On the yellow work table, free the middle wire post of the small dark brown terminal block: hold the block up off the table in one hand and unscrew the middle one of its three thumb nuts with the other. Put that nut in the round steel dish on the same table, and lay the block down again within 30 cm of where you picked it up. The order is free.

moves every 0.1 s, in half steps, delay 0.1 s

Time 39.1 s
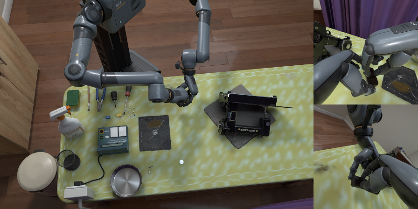C564 R526787397510599501591490540000t517535623i524557625m506544574r487540566e413732401 L529792398448573456429492570032t518489624i526426625m506455563r486457556e552735522

R500496500t501506498m500500497r500500497
R500494500t501505499m500500497r500500497
R498492501m500500497r500500497
R498488501m500500497r500500497
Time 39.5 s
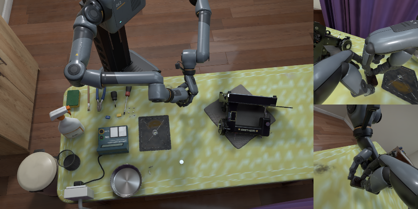C564 R526786397510599501591490540000t517539622i524554624m506544570r487540562e413732401 L529792398448573456429492570032t516489624i526426625m506455563r486457556e552735522

R500486500m500500497r500501498
R500482500t500503499i500497499r500501498
R500480500t499497502i500503502m500500507r500500507
R501486502t500500502i500501502m500500508
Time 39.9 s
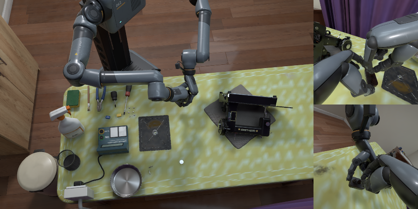C564 R526783396510599501591490540000t517540622i524552623m506544567r487541559e412731401 L529792398448573456429492570032t516489624i526426625m506455563r486457556e552735522

Rt500501501i500499501
Rt500503500i500497500r500500502
Rt500504499i499496499
R498500501500510500500t500502499i500499499 Lt507467493
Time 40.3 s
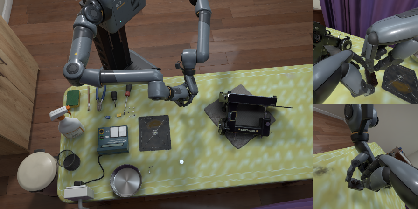C564 R526782397510599501591490540000t517540624i524552625m506544575r487540567e412731401 L529792398448573456429492570032t516489624i526426625m506455563r486457556e552735522

R498502501500522500500t500497500i500503500
R498504501500530500500t501493500i501507500
R498506501501532502500t501492500i501508500
R499508503502530499500t500494500
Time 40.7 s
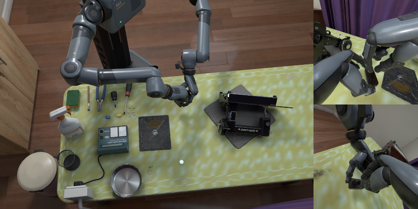C564 R526783397510600499597491524000t517536624i524557625m506544575r487540567e410729401 L529792398448573456429493570032t518489624i526426625m506455563r486457556e552735522

R499512503502526499500
R501512502500518500500
R500512500
R500510500
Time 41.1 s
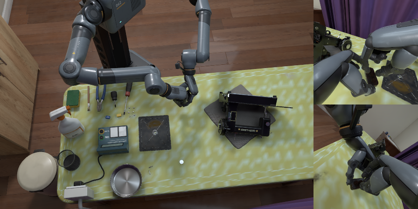C564 R526785397509600498599491507004t517532624i525561625m506544575r487540567e408730401 L529792398448573456429492570032t518489624i526426625m506455563r486457556e552735522

R500508500
R500506500
R500504500
hold
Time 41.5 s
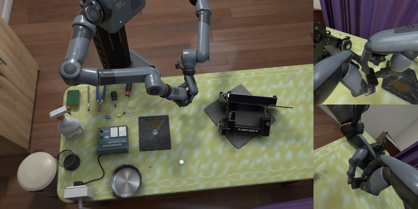C564 R526787397509600498599491507004t517532624i525561625m506544575r487540567e408731401 L529792398448573456429492570032t518489624i526426625m506455563r486457556e552735522

hold
R498502501t500502500
R498504501t500505500i500496500
R498504501502502499500t500505500
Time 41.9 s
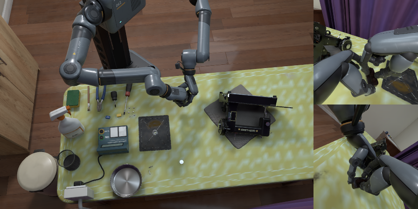C564 R525787397509600498599491507002t517534624i525560625m506544575r487540567e408731401 L529792398448573456429492570032t518489624i526426625m506455563r486457556e552735522

Rt500505500i500496500
Rt501504499i500497499
R501500502500498500500t501512496i499489496m500500498r500500498
R502500499498486501500t502520492i498481491m500500497r500500497
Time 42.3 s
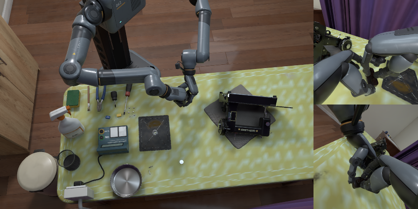C564 R525788397510600499599490506000t517536624i525558625m506544575r487540567e408731401 L529792398448573456429492570032t518489624i526426625m506455563r486457556e552735522

R502500499497472499500t503522491i498479490m500500497
R502500499499468498500i498481491m500500497r500500497
R500504500500468500500t504512495i499489495m500500497r500500497
R500504500498466501500t504513495i499488494m500500497r500500497
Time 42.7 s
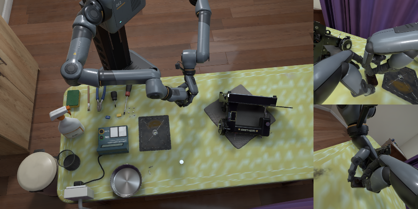C564 R526787397511599500596490526000t515543621i524552622m506544571r487540563e409731401 L529792398448573456429492570032t517489624i526426625m506455563r486457556e552735522

R500504500498466501500i499487494m500500497r500500497
R500504500501466502500t505514494i499486493m500500497r500500497e526506498
R501504502501466502500t505515493i499485492m500500497
R501504502498466501500m500500497r500501498
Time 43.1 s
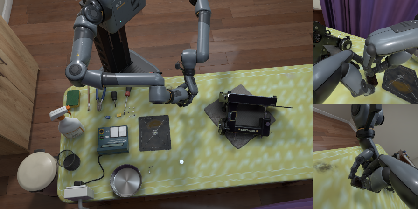C564 R526787397510599502586490550000t515543621i524552623m506544567r487540559e414732401 L529792398448573456429492570032t517489624i526426625m506455563r486457556e552735522

R501506502498466501500
R501506502500466500500
R501506502500468500500m500501499r500501499
R501504502500480500500
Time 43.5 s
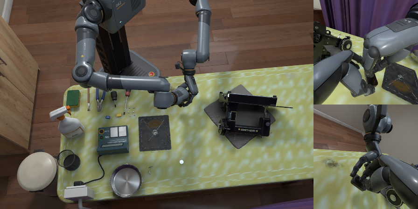C564 R526787397510599504571490570000t515543621i524552622m506544564r487541558e421735401 L529792398448573456429492570032t517489624i526426625m506455563r486457556e552735522

hold
hold
R500506500499500503500t505515494i499485493r500501499
R500506500499504503500t504509497i499490496m500499502r500500502
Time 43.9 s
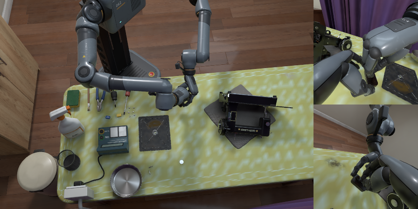C564 R526787397510599505567490574000t515543621i524552622m506545564r487542557e423736401 L529792398448573456429493570032t517489624i526426625m506455563r486457556e552735522

R500506500499522503500t503498501i500501500m500500506r500498506
R497504499501540502500t503490502i501508502m500499510r500499507
R496504500500550500500t502488502i501509502m500500509r500499506e456480497
R496506502500552500500t502488502i501508502r500499505
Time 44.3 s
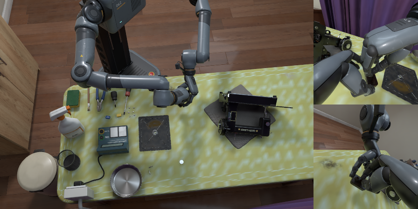C564 R526787397509600503580492559000t516539622i524556624m506544572r487541563e420734401 L529792398448573456429492570032t517489624i526426625m506455563r486457556e552735522

R498504501502550499500t501491502m500500502
R498500501502550499500t500496501i500501500
R498500501502550499500t499501500
R497500504502546499500
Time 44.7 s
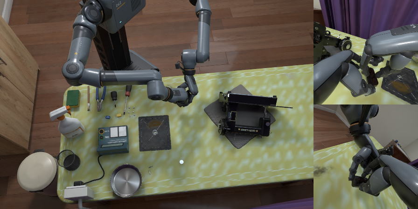C564 R526788396508600500597492524007t517529624i525561625m506544575r487540567e411730401 L529792398448573455429493570032t518489624i526426625m506455563r486457556e552735522

R499500503501528497500
Rt500502500
hold
hold
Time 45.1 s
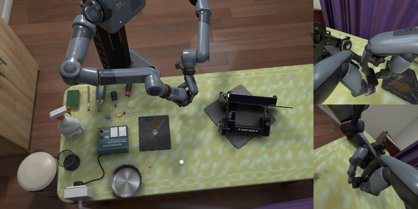C564 R526788397509600498599491506005t516531624i525561625m506544575r487540567e408729401 L529792398448573456429492570032t518489624i526426625m506455563r486457556e552735522

R501498502
R503496501
hold
Rt501502499
hold
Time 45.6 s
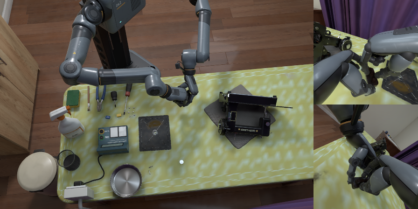C564 R526787397509600498599491507005t516531624i525561625m506544575r487540567e408729401 L529792398448573456429492570032t518489624i526426625m506455563r486457556e552735522

Rt501503499
hold
R500496500498498501500
R500494500t501504499
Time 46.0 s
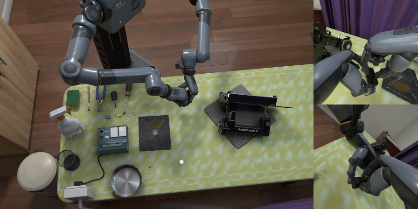C564 R526787397509600498599491507005t516531624i525561625m506544575r487540567e408729401 L529792398448573456429492570032t518489624i526426625m506455563r486457556e552735522

R500494500499500498500t501502500
Rt500499500
R499500498
hold
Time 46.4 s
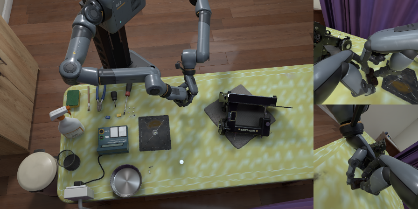C564 R526786397510599498599490507003t517533623i525561625m506544575r487540567e408729401 L529792398448573456429492570032t518489624i526426625m506455563r486457556e552735522

hold
R500502500
R500506500501500502500
R500506500
R500504500
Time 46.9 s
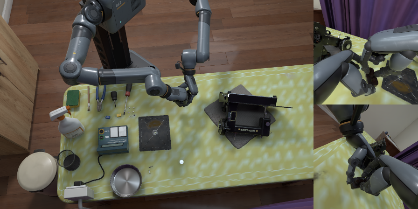C564 R526787396509600498599491507004t517532623i525561625m506544575r487540567e409729401 L529792398448573456429493570032t518489624i526426625m506455563r486457556e552735522

hold
hold
R501500502
Rt500500501
Rt500501500i500498500
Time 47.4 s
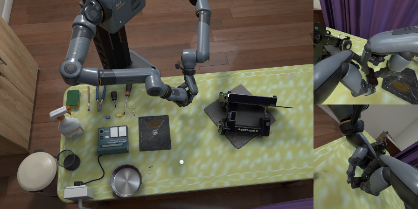C564 R526788396509600498599491507004t517532623i525561625m506544575r487540567e409730401 L529792398448573456429493570032t518489624i526426625m506455563r486457556e552735522

R501502502499502498500t500504500i500496500
R499504503t500499500
Rt500499500i500496500
Ri499496500
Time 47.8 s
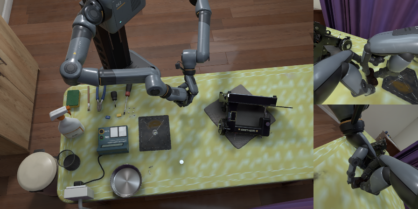C564 R526788396510599498599490506002t517533624i524558625m506544575r487540567e408730401 L529792398448573456429493570032t517489624i526426625m506455563r486457556e552735522

hold
R500502500500498500500t501506499i500497499m500500499r500500499
R500502500500486500500t501511497i499493496m500500497r500500497
R500500500500474500500t502515496i499489495
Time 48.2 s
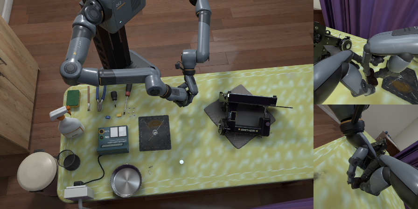C564 R526788397510599498599490507002t516532623i524556625m506544575r487540567e408730401 L529792398448573456429493570032t517489624i526426625m506455563r486457556e552735522

R502500499500468500500t502513496m500500497r500500497
R502500499498466501500m500500497r500500497
R502500499498466501500m500500497r500500497
R502500499500468500500t503511497i499488495m500500497r500500497
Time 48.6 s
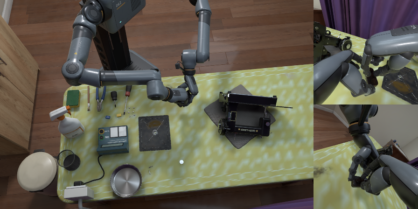C564 R526788397510600500595491530000t516535623i524556624m506544571r487540563e411730401 L529792398448573455429493570032t517489624i526426625m506455563r486457556e552735522

R502500499500468500500m500500497r500500497e526504498
R502500499500468500500
R502500499498466501500m500500497r500501498
R500502500498466501500
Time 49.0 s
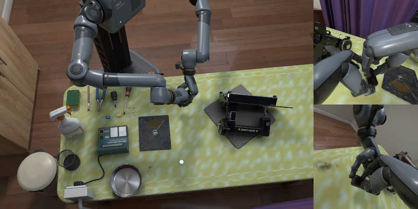C564 R526788397510599503583490555000t516534623i524555624m506544567r487540559e418732401 L529792398448573456429493570032t518489624i526426625m506455563r486457556e552735522

R502502499500468500500m500500497r500501498
R502500499500470500500
R502500499500480500500
Rm500501499r500502499
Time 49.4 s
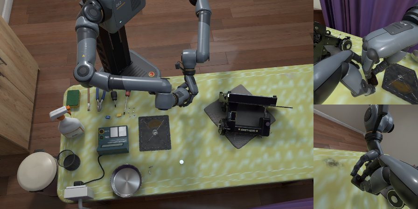C564 R527788397509599505569490572000t516534623i524556624m506544564r487541557e423734401 L529792398448573456429492570032t518489624i526426625m506455563r486457556e552735522

R500500500
hold
R500502500497502499500t502509498i499491497
R499498498497508499500t501503499i500497499
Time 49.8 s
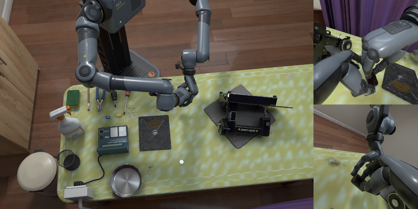C564 R527788397509599505567490574000t516534623i524555624m506545563r486543556e424735401 L529792398448573456429492570032t518489624i526426625m506455563r486457556e552735522

R498496496496514497500t500499500i500501500r500499500
R499496498496522497500i500501500
R499496498498528496500t500498500i500501500
R504498498497532495500t500498500
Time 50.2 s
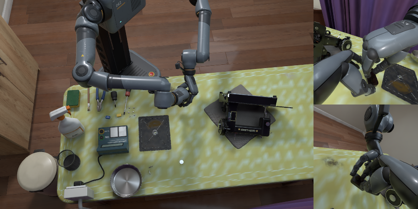C564 R527787396511599501574491567002t516533623i524558625m506545563r486542556e420734401 L529792398448573456429492570032t518489624i526426625m506455563r486457556e552735522

R505500497498532496500i500501499
R502498490499524498500t500500499m500500501r500500501
R493498486499514498500t501500500i500503500m500499505r500499505e482484500
R481500503499508498500m500500506r500498506
